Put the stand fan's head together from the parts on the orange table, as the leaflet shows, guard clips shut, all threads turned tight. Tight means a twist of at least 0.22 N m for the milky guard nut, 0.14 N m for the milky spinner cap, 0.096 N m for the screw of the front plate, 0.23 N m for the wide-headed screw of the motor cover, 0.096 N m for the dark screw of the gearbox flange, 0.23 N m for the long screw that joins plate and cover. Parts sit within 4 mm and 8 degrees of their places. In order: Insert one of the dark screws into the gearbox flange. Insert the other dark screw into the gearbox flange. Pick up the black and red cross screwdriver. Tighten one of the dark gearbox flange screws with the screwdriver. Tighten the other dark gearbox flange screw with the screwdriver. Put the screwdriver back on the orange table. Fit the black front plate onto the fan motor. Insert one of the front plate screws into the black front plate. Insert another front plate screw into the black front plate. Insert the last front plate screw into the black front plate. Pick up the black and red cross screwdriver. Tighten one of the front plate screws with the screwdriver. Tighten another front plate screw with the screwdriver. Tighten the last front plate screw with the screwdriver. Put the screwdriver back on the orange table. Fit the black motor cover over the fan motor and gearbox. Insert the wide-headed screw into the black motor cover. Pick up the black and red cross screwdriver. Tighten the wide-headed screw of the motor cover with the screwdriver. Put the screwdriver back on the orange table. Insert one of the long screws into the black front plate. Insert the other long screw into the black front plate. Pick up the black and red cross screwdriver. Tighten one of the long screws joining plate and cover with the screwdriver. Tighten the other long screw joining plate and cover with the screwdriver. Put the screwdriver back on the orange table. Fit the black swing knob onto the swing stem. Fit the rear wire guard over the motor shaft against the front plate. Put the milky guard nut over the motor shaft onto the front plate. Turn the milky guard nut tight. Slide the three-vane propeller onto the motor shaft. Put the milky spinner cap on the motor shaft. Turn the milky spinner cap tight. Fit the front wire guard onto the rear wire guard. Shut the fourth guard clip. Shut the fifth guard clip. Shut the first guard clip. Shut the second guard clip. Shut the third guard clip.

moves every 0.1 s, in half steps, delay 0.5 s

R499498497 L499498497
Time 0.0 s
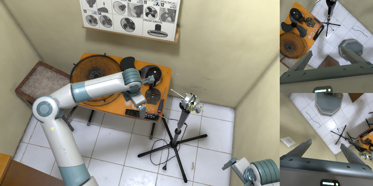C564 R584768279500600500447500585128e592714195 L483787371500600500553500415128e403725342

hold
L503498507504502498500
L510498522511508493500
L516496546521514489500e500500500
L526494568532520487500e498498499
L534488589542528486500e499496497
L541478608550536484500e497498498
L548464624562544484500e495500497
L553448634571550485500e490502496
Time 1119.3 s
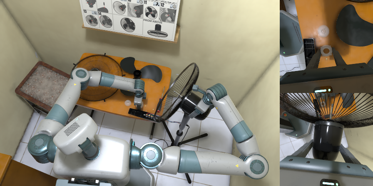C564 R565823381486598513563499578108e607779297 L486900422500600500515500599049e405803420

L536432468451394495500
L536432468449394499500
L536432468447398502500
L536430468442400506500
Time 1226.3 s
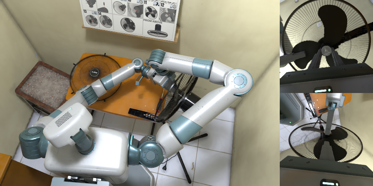C564 R535794399537593495563478574000e585722364 L537819404577503436525590535041e415819399

L499500497612504407500
L499500497612504407500
L499500497612504407500
L499500497612504407500
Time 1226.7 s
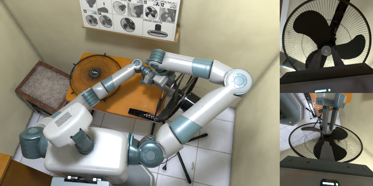C564 R535794399537593495563478574000e585722364 L537819404577502436560533573041e417822396

L499500497612504407500
L499500497607502411500
L499498497579502434500
hold
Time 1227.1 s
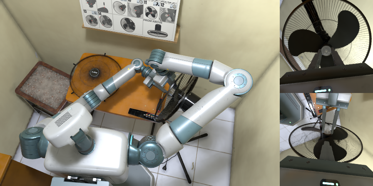C564 R535794399537593495563478574000e585722364 L537819404577502436558456568041e419823393

hold
hold
L498498496
L498498496501500498500
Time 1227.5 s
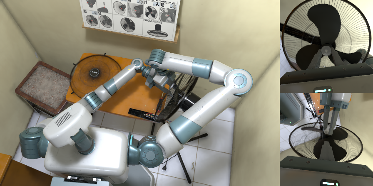C564 R535794399537593495563478574000e585722364 L537819404576502436524406525041e421824392

hold
hold
L498498496500500500513
hold
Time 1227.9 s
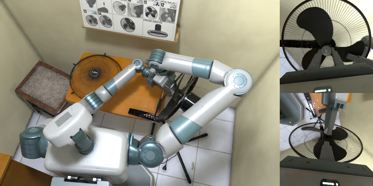C564 R535794399537593495563478574000e585722364 L537819404576503435513402512041e421824392

hold
hold
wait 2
L498496499467498527500
L498498499433498555500e502492504
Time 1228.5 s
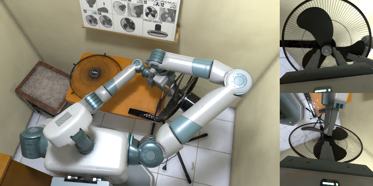C564 R535794399537593495563478574000e585722364 L537819404576503436513402512054e421824391

L498498499406498578500
L498498499394498587500
L498498499391496592500
L498498499388496593500
L499498497388496593500
L498498496388496593500
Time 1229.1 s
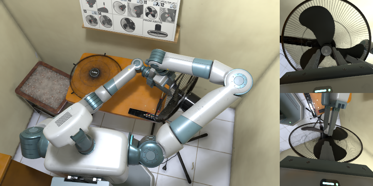C564 R535794399537593495563478574000e585722364 L537819404576502436528409531054e421824392

L498498496388496593500
L498500496388498593500
L498498499388496593500
L498496499388496593500
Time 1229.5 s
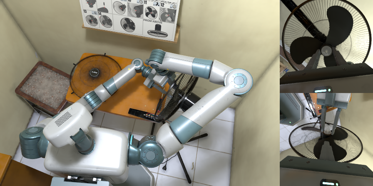C564 R535794399537593495563478574000e585722364 L537819404577502436561464571054e419822394

L497496498388496593500
L497496498388496593500
L497498498388498593500
L497498498388498593500e494482513
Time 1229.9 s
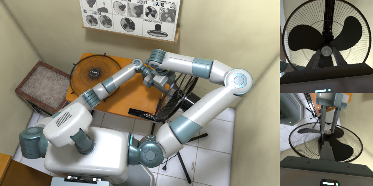C564 R535794399537593495563478574000e585722364 L537819404577503436558541571054e417821397

L497498498389496591500
L498498496389496591500
L498498496388496593500
L497498498388498593500
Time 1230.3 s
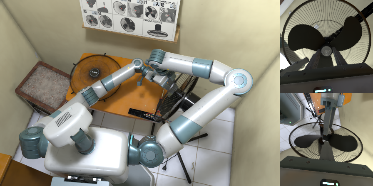C564 R535794399537593495563478574000e585722364 L537819404577503436520594528054e415818400

L497498498388498593500
L498498499390498594500
L498498499390498594500
L498498499390496594500
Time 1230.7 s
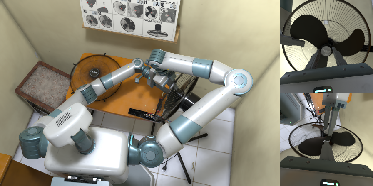C564 R535794399537593495563478574000e585722364 L537819404577502436471591469054e413816402

L498498496388496593500
L498498496388496593500
L497498498388498593500
L497498498388498593500
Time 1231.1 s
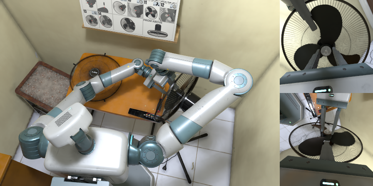C564 R535794399537593495563478574000e585722364 L537819404576502435439534429054e412811405

L497496498388498593500
L497496498394496587500
L497496498422498564500
hold
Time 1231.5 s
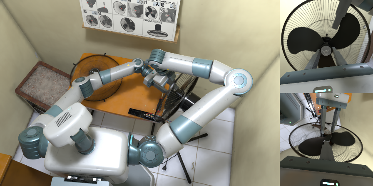C564 R535794399537593495563478574000e585722364 L537819404577502436443457430054e410806409

hold
hold
L498498496499500502500
hold
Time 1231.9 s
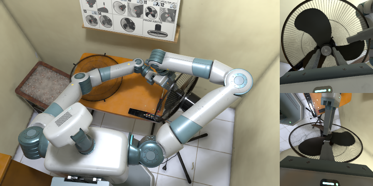C564 R535794399537593495563478574000e585722364 L537819404576502436479406472054e409801412

hold
L497498498500500500497
hold
hold
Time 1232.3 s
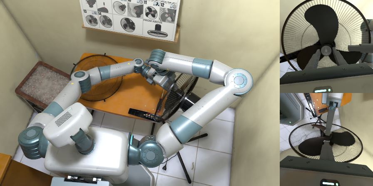C564 R535794399537593495563478574000e585722364 L537819404576502436490402485054e409800412

L499498497500500500497
hold
L499498497500500500497
hold
L497498498501500498497
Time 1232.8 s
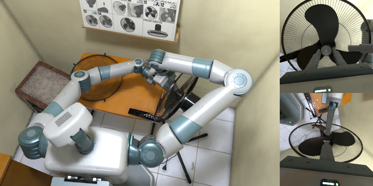C564 R535794399537593495563478574000e585722364 L537819404576502436490402485051e409800412

hold
L497498498500500500497
hold
hold
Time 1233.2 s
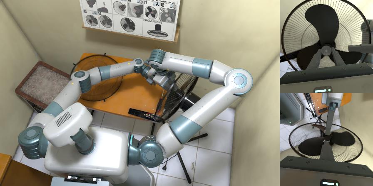C564 R535794399537593495563478574000e585722364 L537819404576502436490402485044e410800412

hold
L498498496534502472500
L498498496568502444500
L498498496595502420500
L498498496607502411500
L498496496609504408500
L498496496612504407500
L498496496612504407500
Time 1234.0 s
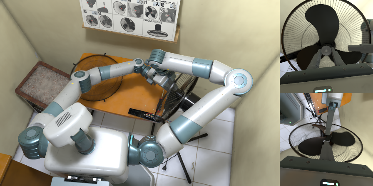C564 R535794399537593495563478574000e585722364 L537819404576502435484404478044e410801411

L498496496612504407500
L498496496610504406500
L498496496610504406500
L499496497610504406500
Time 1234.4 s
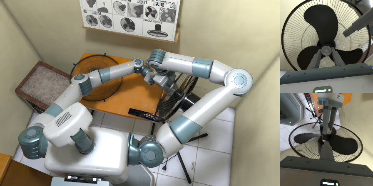C564 R535794399537593495563478574000e585722364 L537819404577503436446447434044e410807409

L498496496612504407497
L498496496612504407500
L498496496612504407500
L498498496612504407500
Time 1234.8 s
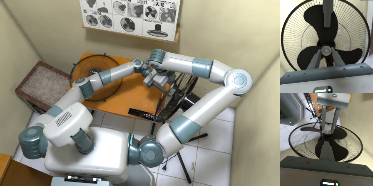C564 R535794399537593495563478574000e585722364 L537819404577503436437523426043e411812405

L498498496613504406500
L498498496611504405500
L499498497611504405500
L499498497610504406500
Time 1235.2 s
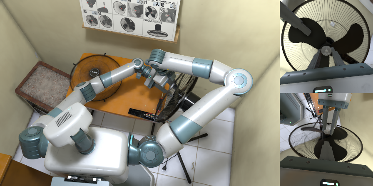C564 R535794399537593495563478574000e585722364 L537819404577503436465585462043e413815402

L499498497612504407500
L498498496612504407500
L498498496612504407500
L498498496612504407500
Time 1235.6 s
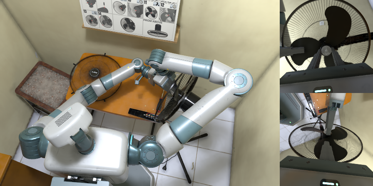C564 R535794399537593495563478574000e585722364 L537819404577503436514597521043e415819399

L498498496612504407500
L498498496612504407497
L498498496613504406500
L498498496613504406500
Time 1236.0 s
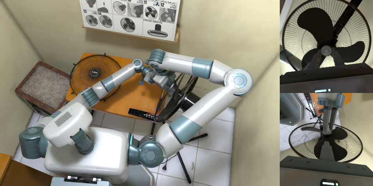C564 R535794399537593495563478574000e585722364 L537819404577503436554551567043e417821396

L498498496612504407500
L498498496612504407500
L498498496607504411500
L499498497579504434500
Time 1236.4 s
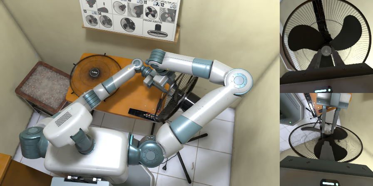C564 R535794399537593495563478574000e585722364 L537819404577503436562475574043e419823394

hold
hold
hold
hold
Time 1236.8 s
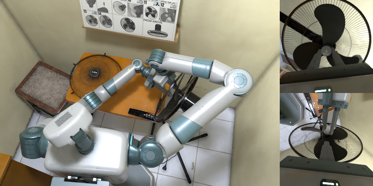C564 R535794399537593495563478574000e585722364 L537819404577502436534413537043e421824392

hold
L498498496501500498515
hold
hold
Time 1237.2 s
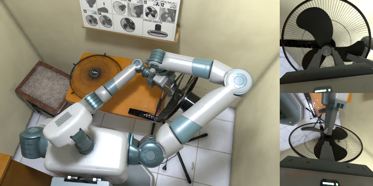C564 R535794399537593495563478574000e585722364 L537819404576502435513402512043e422824391

hold
hold
hold
L499496497466498528500e504496500
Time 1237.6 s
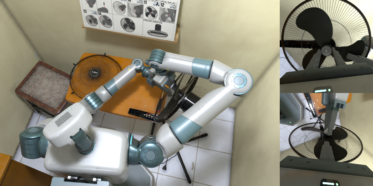C564 R535794399537593495563478574000e585722364 L537819404576502435513401512058e422824391

L499496497431498558500
L499498497404498582500
L497498498392498590500
L496498500388496593500
L496498500387496594500
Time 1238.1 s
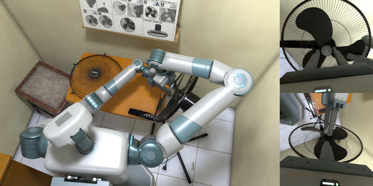C564 R535794399537593495563478574000e585722364 L537819404576502435515402515058e422824391

L497498501387496594500
L498496499387496594500
L499498497387496594500
L497498498387498594500
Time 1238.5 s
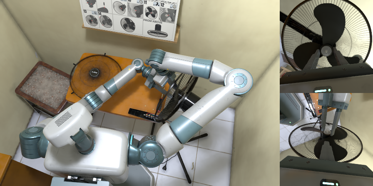C564 R535794399537593495563478574000e585721364 L537819404576502435552439560058e420823393

L497496498385496593500e496488514
L497498498385496593500
L498498496387496594500
L498498496387498594500
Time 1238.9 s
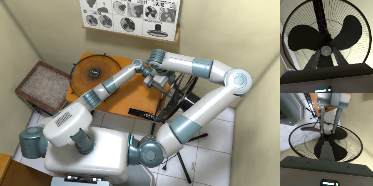C564 R535794399537593495563478574000e585721364 L537819404577503436563515576058e418822395

L498498499387498594500
L498498499386496596500
L497498498386496596500
L498498496387496594500
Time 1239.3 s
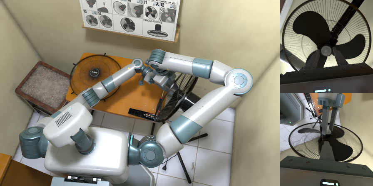C564 R535794399537593495563478574000e585721364 L537819404577502436535582545058e416820397

L498498496387498594500
L497498498387498594500
L497498498387498594500
L497498498387496594500
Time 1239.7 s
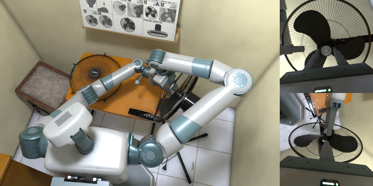C564 R535794399537593495563478574000e585721364 L537819404577503436485598487058e414817400

L497498498387496594500
L497496498387496594500
L497496498387496594500
L497498498392498590500
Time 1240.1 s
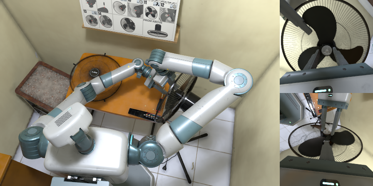C564 R535794399537593495563478574000e585721364 L537819404576502435445554437058e412813404

L497498498421498566500
hold
L498498499481500516500
hold
